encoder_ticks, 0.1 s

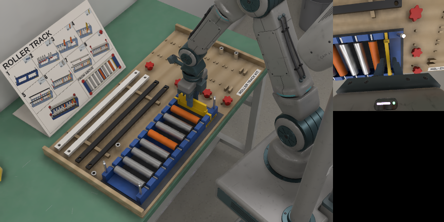R joints 4 26 10 127 -9 28 1, 453 27 900, 0 0 -100, 19 -98 0, 22. Torso joints 538. Base. Camera -303 790 2088, 50 -42 -76, -68 -73 -4
2098,2339,2160,3492,1942,2368,2064,22,538,0,0,2048

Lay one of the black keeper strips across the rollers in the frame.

2111,2303,2176,3482,1953,2413,2040,22,538,0,0,2048
